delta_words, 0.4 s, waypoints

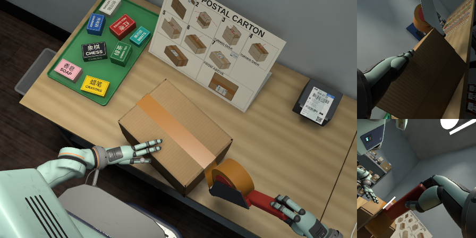R 234 877 121, -62 53 58, -35 -85 40, 18, tips 18 19 105, 18 50 105, 3 48 104. L -104 1085 288, 42 90 16, -84 44 -31, 25, tips 47 -87 63, 23 -120 82, 4 -129 86. Base. Camera 1245, 1 94 35, 100 -1 0

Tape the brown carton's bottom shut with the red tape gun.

R left 3 up 62 away 33 tipnear 11 tipright 11 close 15t501532488i499486494m501496498 L left 1 down 8 tipnear 1 tipleft 2 close 15t500500500i500511511m501511509 B500500500
